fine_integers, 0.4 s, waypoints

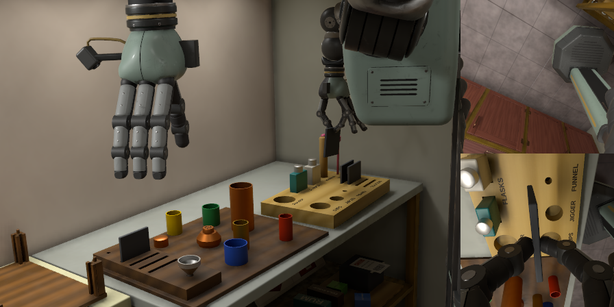R 213 -637 239, 1 11 -99, -92 39 3, 1, tips 0 -11 144, 23 87 141, 0 8 146, -23 78 145. L 334 448 433, 0 0 -100, 0 -100 0, 126, tips 0 76 145, 23 -74 147, 0 -74 147, -23 -74 147. Base. Camera 70 1122 599, 25 -94 -24, -97 -24 -5
21261,-63687,23873,-16949,25540,1375,112,0,-1091,14425,2303,8699,14136,0,791,14623,-2303,7790,14524,33417,44850,43270,31409,2,-35,12610,0,7575,14486,2303,-7409,14653,0,-7409,14653,-2303,-7409,14653,0,0,0

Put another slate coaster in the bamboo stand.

14905,-71274,22118,-17242,25850,1487,0,0,269,13794,2303,8947,13997,0,-1281,13482,-2303,7754,14540,33371,44863,43255,31404,1,-19,12610,0,7574,14486,2303,-7410,14652,0,-7410,14652,-2303,-7410,14652,-1,-1,3
